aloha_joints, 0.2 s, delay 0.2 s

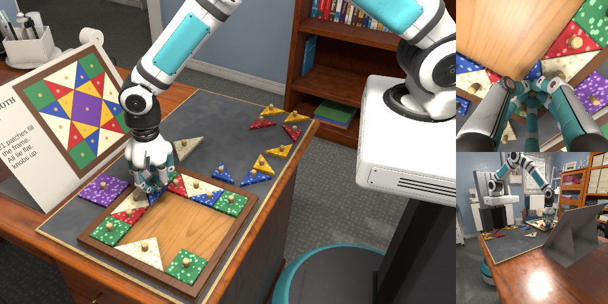R joints -19 48 92 0 40 48, 608 188 64, 0 0 -100, 88 -48 0, 9, tips 0 -12 146, 11 -4 146, 8 10 146, -8 10 146, -11 -4 147. Torso joints 686. Base. Camera 241 770 704, 23 -74 -63, -95 -30 1
[-0.330, 0.835, 1.607, 0.002, 0.703, 0.831, 0.05, 0.000, -0.012, 0.146, 0.011, -0.004, 0.146, 0.008, 0.010, 0.146, -0.008, 0.010, 0.146, -0.011, -0.004, 0.147, 0.686, 0.000, 0.000, 0.000]

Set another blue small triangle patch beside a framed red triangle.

[-0.324, 0.857, 1.590, 0.002, 0.697, 0.825, 0.06, 0.000, -0.013, 0.146, 0.013, -0.004, 0.146, 0.008, 0.011, 0.147, -0.008, 0.011, 0.146, -0.012, -0.004, 0.147, 0.686, 0.000, 0.000, -0.001]
